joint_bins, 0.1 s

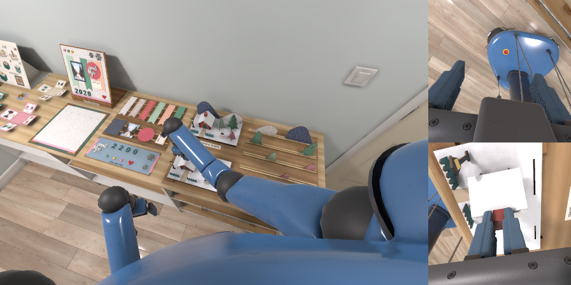R joints -29 30 66 -3 -102 149, 532 22 132, -7 -10 -99, 87 -50 -1, 15. L joints 4 -20 132 0 -112 -4, 299 232 156, 0 -1 -100, 0 -100 1, 94. Torso joints 786. Base. Camera 98 -15 899, 53 -12 -84, -22 -98 0

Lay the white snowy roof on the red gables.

127 129 127 127 128 129 81 128 128 128 128 128 128 255 128 128 128 128
